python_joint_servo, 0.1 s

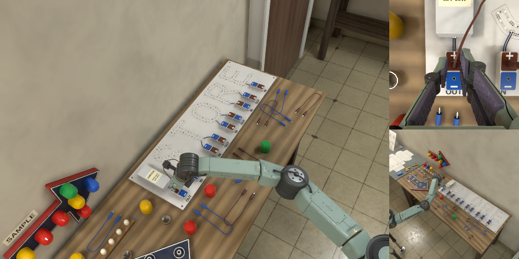R joints 10 93 -76 59 -107 86 32, 930 240 871, 36 9 -93, 28 -96 1, 17. Torso joints 567. Base. Camera 281 558 2102, 52 -36 -78, -65 -76 -8
arm.servo_j([0.167, 1.630, -1.326, 1.028, -1.861, 1.492, 0.553])
arm.gripper.move(0.017)
torso.move(0.567)
base.move(0.000, 0.000, 0.000)

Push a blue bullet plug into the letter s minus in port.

arm.servo_j([0.214, 1.668, -1.301, 1.123, -1.830, 1.550, 0.599])
arm.gripper.move(0.022)
